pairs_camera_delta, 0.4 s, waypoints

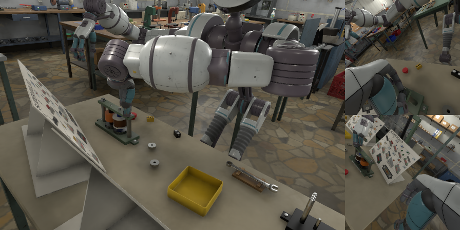R -416 -288 1141, -7 88 46, -37 41 -83, 51, tips 21 22 153, 30 93 155, 6 94 154. L -162 -5 843, -5 89 45, 17 45 -88, 0, tips 24 -44 133, 28 -71 135, 9 -54 80. Base. Camera 514, 7 -88 -47

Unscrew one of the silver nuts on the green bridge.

R: position x=+1 y=+2 z=+0 rotation rx=+0.1 ry=+0.4 rz=-0.1 grip=-1 thumb thumb_x=+0 thumb_y=+0 thumb_z=+0 index index_x=+0 index_y=+0 index_z=+0 middle middle_x=+0 middle_y=+0 middle_z=+0 | L: position x=+2 y=+1 z=-1 rotation rx=+3.5 ry=-38.2 rz=-18.7 grip=+1 thumb thumb_x=+1 thumb_y=-5 thumb_z=-2 index index_x=+1 index_y=+6 index_z=-3 middle middle_x=+0 middle_y=-2 middle_z=-1 | base forward=+0 left=+0 turn_left=+0.0
